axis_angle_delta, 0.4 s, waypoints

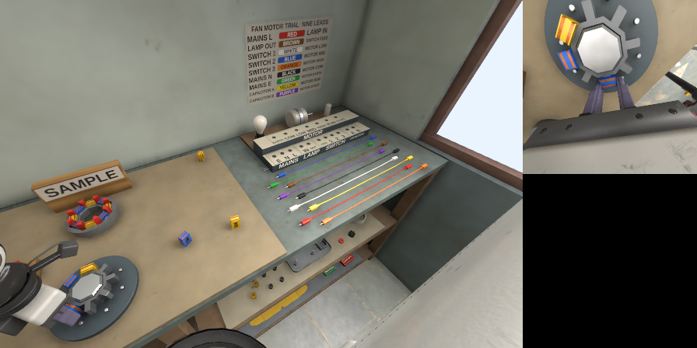R 543 239 57, 1 0 -100, -70 -71 -1, 24. Base. Head -30 43. Camera 242 -41 553, 64 -36 -68, -49 -87 0

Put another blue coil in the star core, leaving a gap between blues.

gripper: 3.9
base: 0.0 0.0 0.0
